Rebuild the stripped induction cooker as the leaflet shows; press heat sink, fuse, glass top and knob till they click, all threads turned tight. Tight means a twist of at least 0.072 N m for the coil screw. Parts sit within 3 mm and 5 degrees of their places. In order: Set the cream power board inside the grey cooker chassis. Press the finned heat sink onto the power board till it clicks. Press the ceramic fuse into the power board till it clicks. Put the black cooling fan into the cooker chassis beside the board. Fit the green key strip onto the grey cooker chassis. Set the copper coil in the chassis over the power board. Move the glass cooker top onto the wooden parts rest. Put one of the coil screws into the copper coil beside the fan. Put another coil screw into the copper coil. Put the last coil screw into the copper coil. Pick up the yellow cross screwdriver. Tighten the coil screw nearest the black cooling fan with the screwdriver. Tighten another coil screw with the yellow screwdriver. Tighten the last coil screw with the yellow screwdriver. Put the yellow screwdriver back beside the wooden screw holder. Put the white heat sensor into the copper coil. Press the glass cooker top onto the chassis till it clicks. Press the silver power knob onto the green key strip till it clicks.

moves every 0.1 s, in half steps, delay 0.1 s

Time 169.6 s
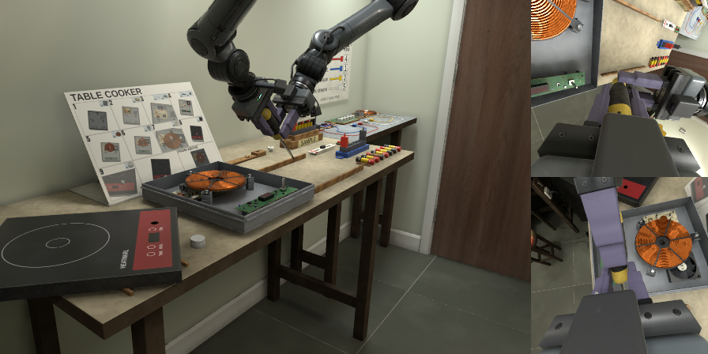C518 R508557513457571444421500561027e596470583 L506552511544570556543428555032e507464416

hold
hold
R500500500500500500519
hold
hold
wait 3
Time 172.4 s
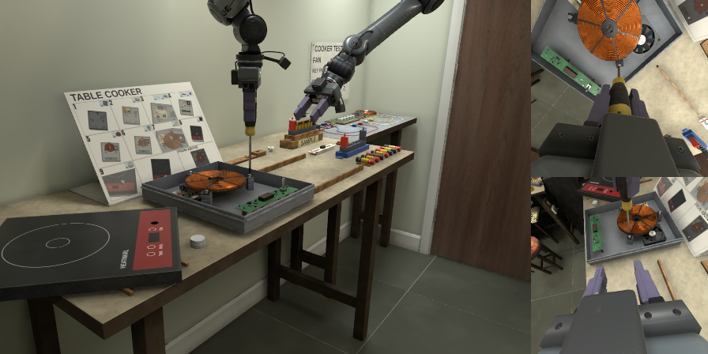C518 R530553555445556438426500567046e627464606 L492550524501600500506500600032e499465453

R511502518
R502500502498500502500
hold
R500500500500500500500
R500500500 L500500500502500500500
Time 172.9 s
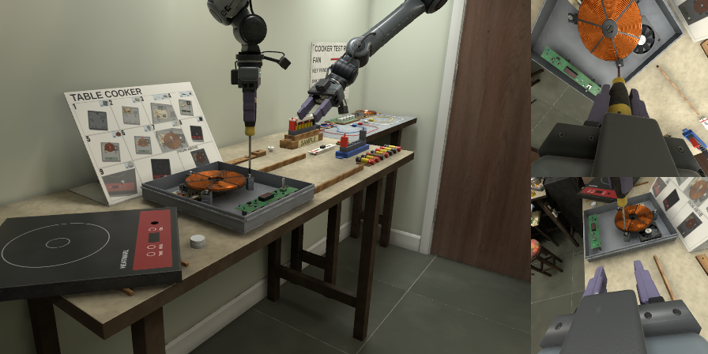C518 R532553558443554438426500567046e628464607 L492549524501600500506500600032e499465453

L500500500504500501500
L500502500
L500504500502500498500
L500506500500504498500
L500510500500512500500
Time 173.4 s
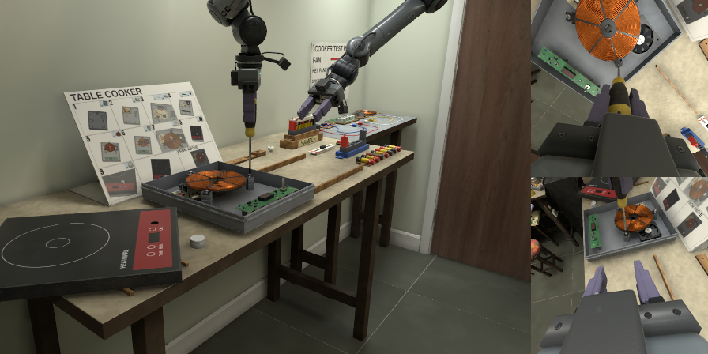C518 R532553558444554438426500567046e628464607 L492550524501600502507498600032e499465452

L500508502500538500500
L502504500500580500500
L502504498500606500500
L502504498500614500500
L500504498500614500500
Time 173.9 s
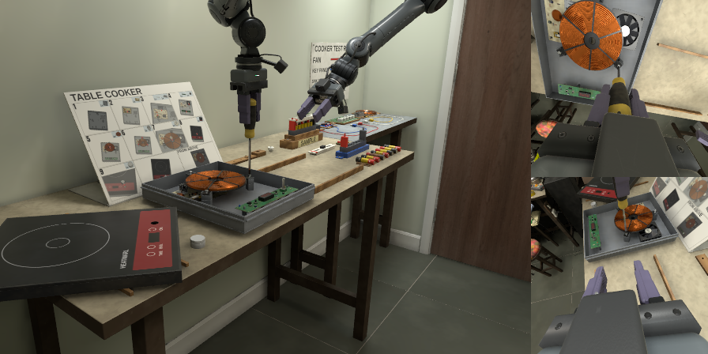C518 R532553557443554438426500567046e628464607 L492551524502600500574498568032e496461454

L500504498500614500500e480474510
L500504498500616500500
L500504498500616500500
L500504498500616502500
L500502498500614500500
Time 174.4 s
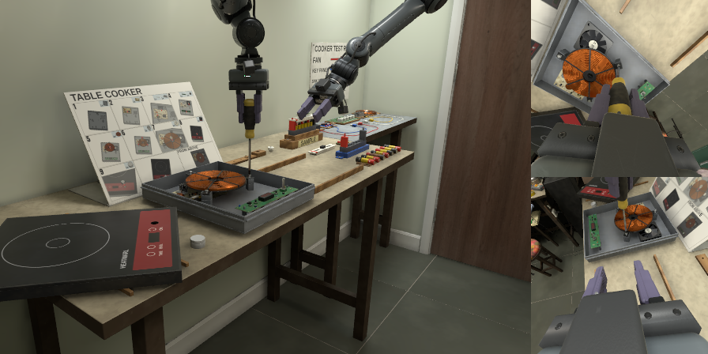C518 R532553557443554438426500567046e628464607 L492551524502600499593498464032e491454457

R500500500 L500502498500614500500
L500502498502614500500e483472513
L500502500500614500500
L500502500500614502500
L500502500500614502500
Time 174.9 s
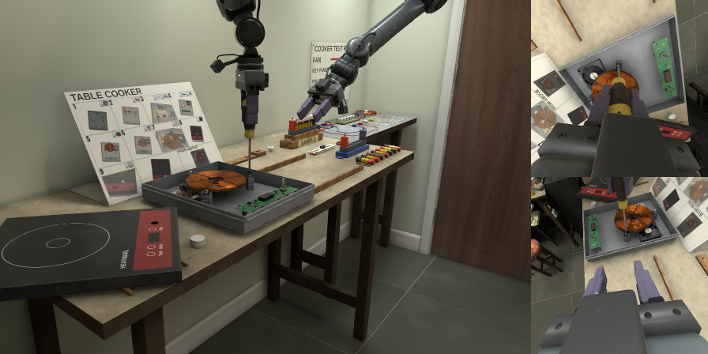C518 R532553558443554438426500567046e628464607 L492551524500600498510498401032e487447461

L498502500500614500500
L498502500500614500500
L500502500502614500500
L500502500502614500500e487468514
L500502500500614500500
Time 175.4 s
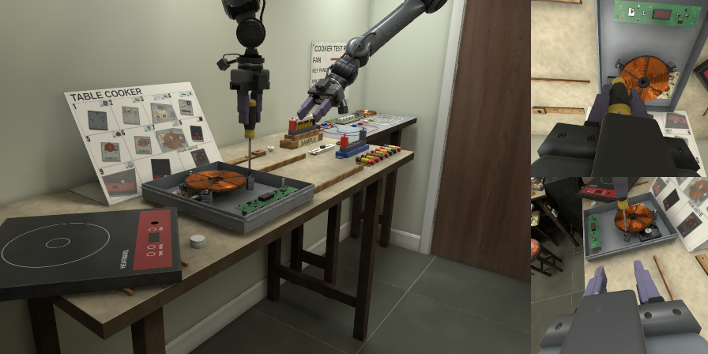C518 R532553557443554438426500567046e628464607 L491551524499600500416499446032e484440464

L500502502500614502500
L500502500500614502500
L500502500500588502500
L500502500500542500500
hold
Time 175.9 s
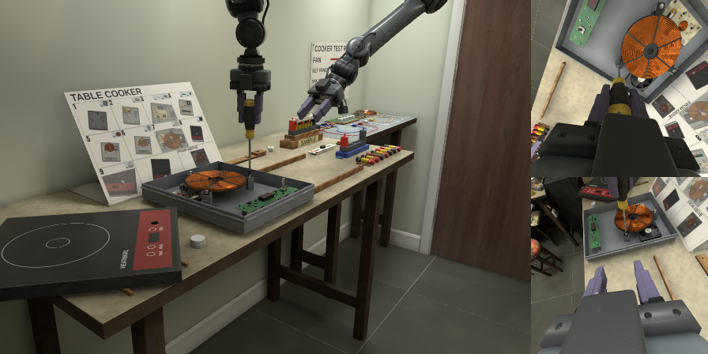C518 R532553558443554438426500567046e628464607 L492551524499600501404499527032e482433468

hold
L500496500500494502500
L500492500500482502500
L500492500500444500500
L500498500500406500500
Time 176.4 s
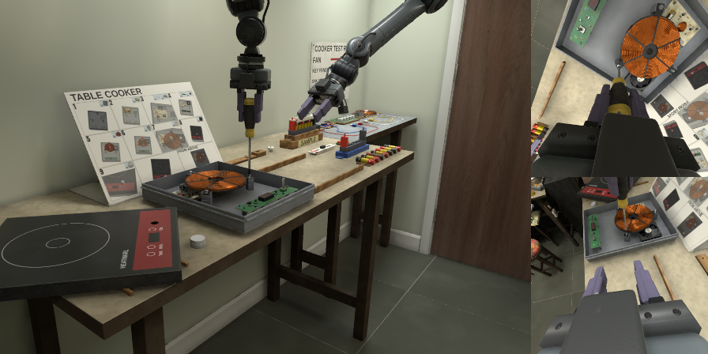C518 R532553557444554438426500567046e628464607 L492550524498600500401498516032e482433468

L500500500500388500500
L500500500500386500500e507524487
L500500500500386500500
L500500500500386500500
L500500500500386500500
